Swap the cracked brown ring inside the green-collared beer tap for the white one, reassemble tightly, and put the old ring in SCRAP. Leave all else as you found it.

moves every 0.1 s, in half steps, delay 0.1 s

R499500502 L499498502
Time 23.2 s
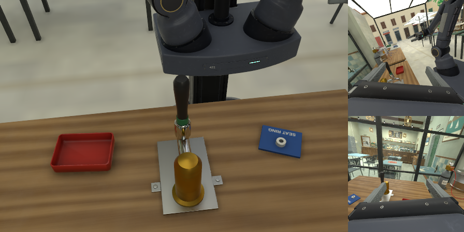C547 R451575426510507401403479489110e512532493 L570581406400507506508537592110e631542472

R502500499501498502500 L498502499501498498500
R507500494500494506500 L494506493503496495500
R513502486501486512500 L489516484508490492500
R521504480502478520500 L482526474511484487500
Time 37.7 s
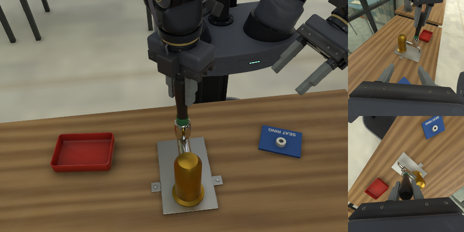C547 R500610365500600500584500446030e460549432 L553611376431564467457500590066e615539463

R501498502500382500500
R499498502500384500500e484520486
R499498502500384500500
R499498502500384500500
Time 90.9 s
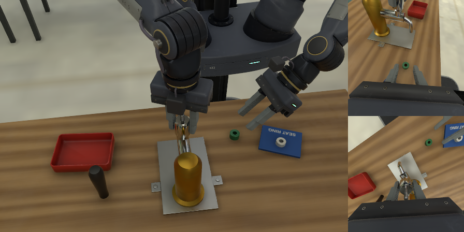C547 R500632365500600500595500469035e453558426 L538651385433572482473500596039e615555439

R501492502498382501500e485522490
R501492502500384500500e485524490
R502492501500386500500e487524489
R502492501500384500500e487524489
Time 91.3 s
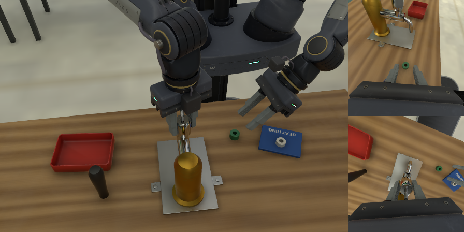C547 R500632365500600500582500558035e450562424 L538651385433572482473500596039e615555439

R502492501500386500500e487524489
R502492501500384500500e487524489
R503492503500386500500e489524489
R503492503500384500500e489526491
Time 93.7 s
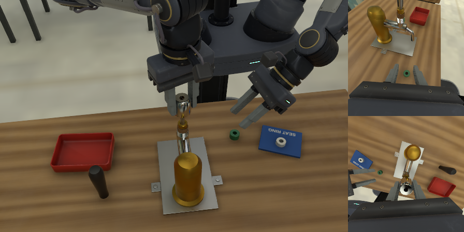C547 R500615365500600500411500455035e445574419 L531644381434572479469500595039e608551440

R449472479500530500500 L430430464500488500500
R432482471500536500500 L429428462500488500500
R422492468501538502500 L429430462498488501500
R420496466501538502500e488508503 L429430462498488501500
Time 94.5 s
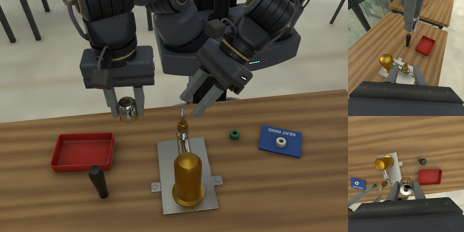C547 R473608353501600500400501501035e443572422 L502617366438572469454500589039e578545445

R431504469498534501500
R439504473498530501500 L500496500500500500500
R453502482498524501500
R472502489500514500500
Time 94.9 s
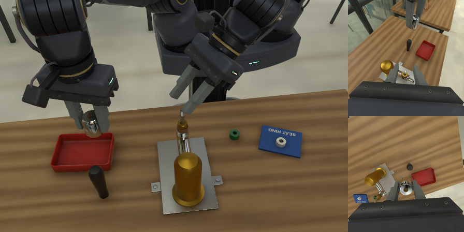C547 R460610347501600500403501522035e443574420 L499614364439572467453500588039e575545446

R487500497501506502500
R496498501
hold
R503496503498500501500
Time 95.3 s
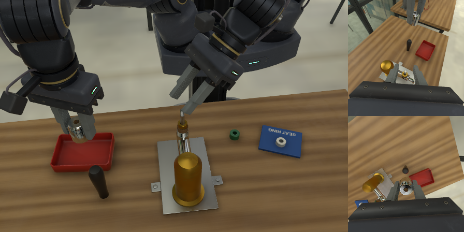C547 R454611345500600500405500532035e444574419 L499614364439572467453500588039e575545446

hold
hold
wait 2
R502498501
hold
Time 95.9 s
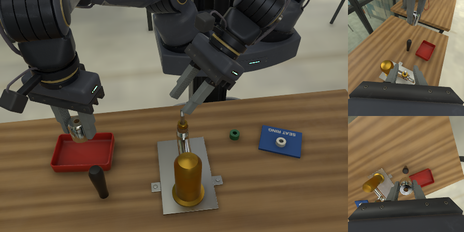C547 R454610345500600500405500532035e444574420 L499614364439572467453500588039e575545446

R502496501
hold
hold
hold
L501516502500500500495
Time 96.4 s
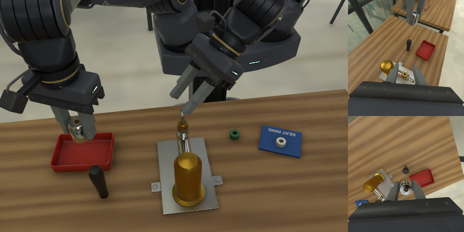C547 R454610345500600500405500531035e444574419 L499614364439572467453500588039e575545446

L501536502
L502558501
L503564503
L503550503
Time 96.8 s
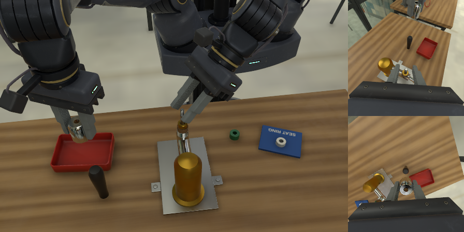C547 R454610345500600500405500532035e444574419 L499622364439572467453500588034e575547443

L501530504
hold
hold
L502498501
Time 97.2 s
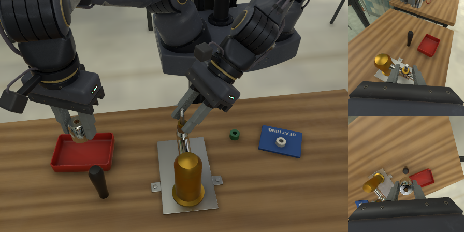C547 R454610345500600500405500532035e444574419 L499628364439572467453500588034e575550440

L502498501500500500478
hold
hold
hold
hold
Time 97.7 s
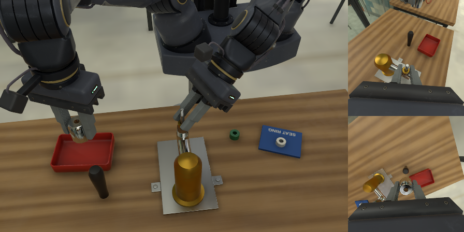C547 R454610345500600500405500531035e444574419 L499628364439572467453500588018e575550440

hold
L501498504498500501493
L501498504498500501504
hold
hold
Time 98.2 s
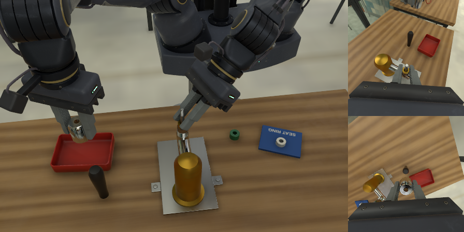C547 R454610345500600500405500532035e444574419 L499628364439572467453500588018e575550440

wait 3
L502478501
L502456501
L501430502
L502422506
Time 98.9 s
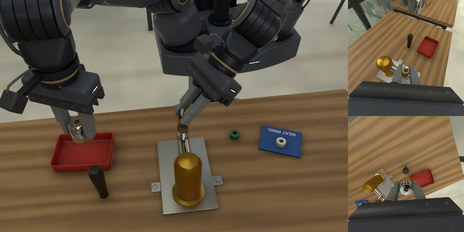C547 R454610345500600500405500532035e444574419 L499623364439572467453500588018e575548442

L508438512
L515468523500502500500
L524506543500506500500e536486511
L534534561500508500500
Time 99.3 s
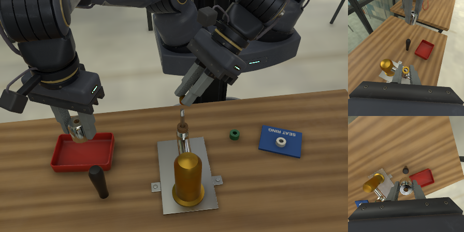C547 R454610345500600500405500532035e444574419 L500612367438572467453500589018e576544448

L541556572500510500500
L541566574502512499500
L541578574502512499500
L540582568500512500500
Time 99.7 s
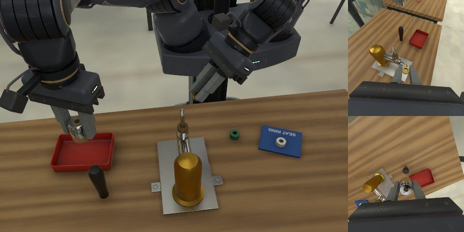C547 R454610345500600500405500531035e444574419 L508625381436572472460500592018e587541449

L534586563500512500500
L530590556500512500500
L525594545500510500500
L520598536500510500500
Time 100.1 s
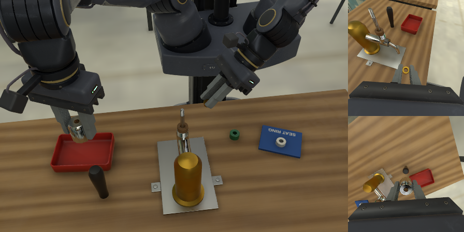C547 R454610345500600500405500532035e444574419 L515643393434572477468501595018e598546443

L513584523502508501500
L506570515502508501500
L504544505500504500500
L502526501498502501516
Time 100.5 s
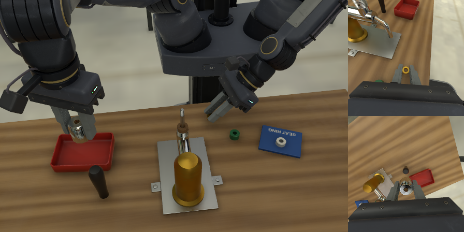C547 R454610345500600500405500531035e444574419 L517660397433572482473499596018e606560431

L501510502
hold
hold
hold
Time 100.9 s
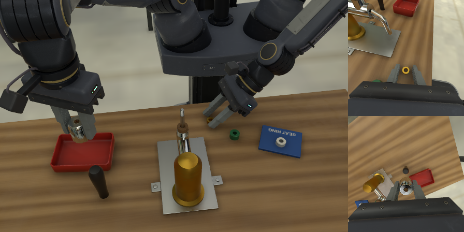C547 R454610345500600500405500531035e444574419 L517662397432571482474500596034e608564428

hold
L509484504500498500500
L513466503
L515436496499494498500
L510412485499492498500
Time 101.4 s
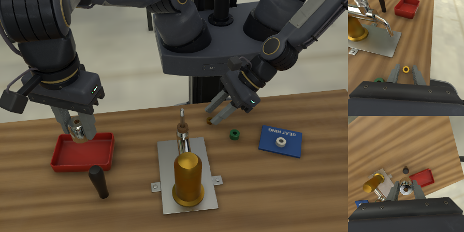C547 R454610345500600500405500532035e444574419 L519658397433572481472500596034e608561431

L495400468500490500500
L478402450502488499508e443442555
R502498501 L464406439502488499500
L457412433499488498500
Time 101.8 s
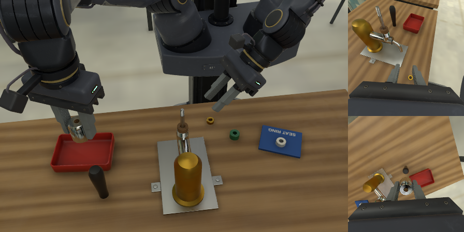C547 R454610345500600500405500532035e444574419 L516638389435572476465500594034e600546444

L453420428499488498500
L449426427499488498500
L450434431500488500500
L451442437500488500500
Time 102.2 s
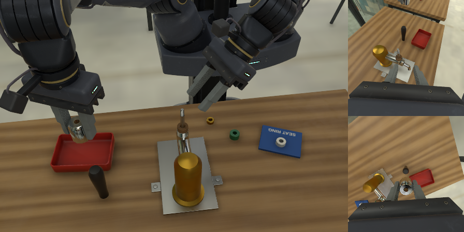C547 R454610345500600500405500532035e444574419 L506622373438573471457500590042e585543448

L463456450
L476472467498494501500
L492486486
hold
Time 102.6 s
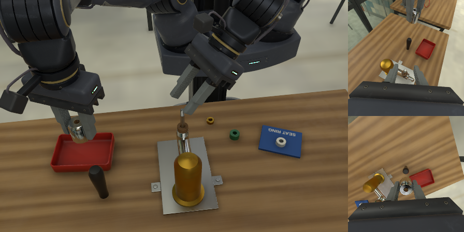C547 R454610345500600500405500532035e444574419 L499614364440573468452500588042e574545446

hold
hold
L501510502500500500496
L501526502
L502550501
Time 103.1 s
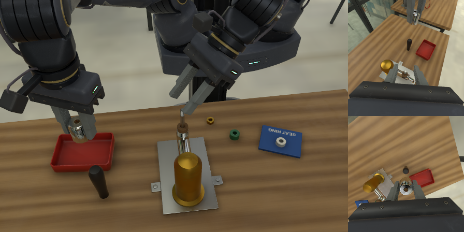C547 R454610345500600500405500531035e444574419 L499614364440573467452500588042e574546446

L503564503
L503560503
L501550504
L501532504
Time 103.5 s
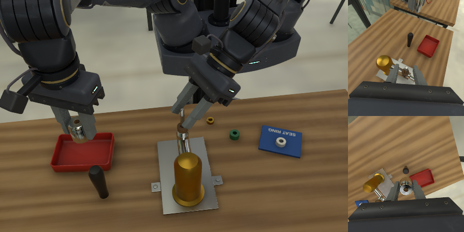C547 R454610345500600500405500532035e444574419 L499624364440573468452500588038e574549442

L501518502
L502508501
hold
hold
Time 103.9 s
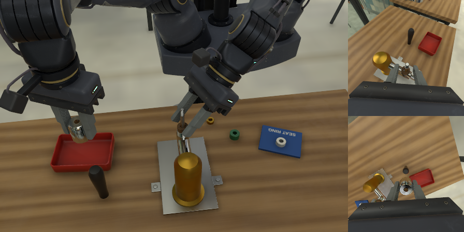C547 R454610345500600500405500532035e444574419 L499631364440573467452500588038e574551440

L501496502500500500478
hold
hold
hold
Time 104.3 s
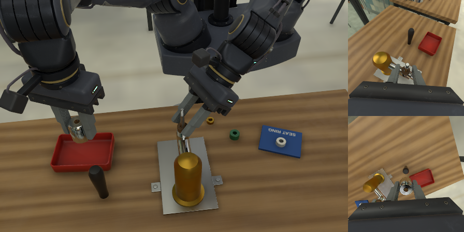C547 R454610345500600500405500532035e444574419 L498631364440573468452500588025e574551440

hold
hold
L503498503500500500494
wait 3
L501486502
L501472502
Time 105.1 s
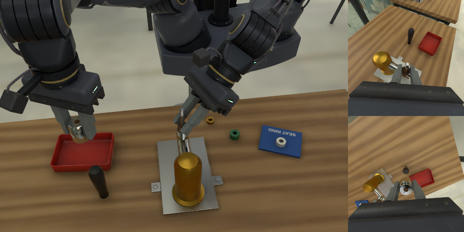C547 R454610345500600500405500532035e444574419 L499631364440573468452500588021e574551440

L501452502
L503440503
L501430504
L501432504
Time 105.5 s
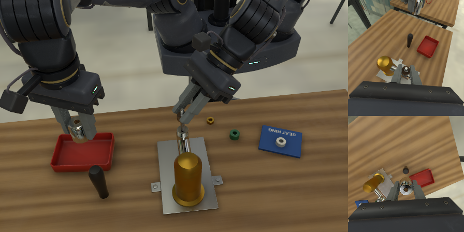C547 R454610345500600500405500532035e444574419 L499621364440573468452500588021e573548443

L500450515498502501500
L499474527498504501500
L496504551500508500500
L492528569500508500500
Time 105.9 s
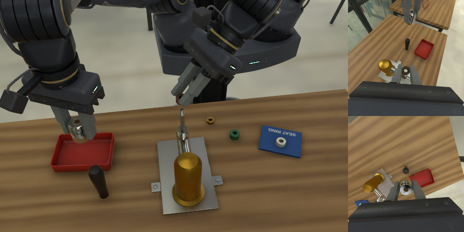C547 R454610345500600500405500531035e444574419 L498613367440573468454500589021e574544448

L491550579500510500500
L491564581500512500500
L494578568500512500500
L496588553500510500500
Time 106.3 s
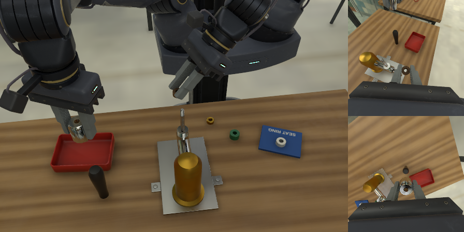C547 R454610345500600500405500532035e444574419 L496624383437573473461500592021e577542451

L497596540502510499500
L498598530502512499500
L500600521501512502500
L500598515501510502500
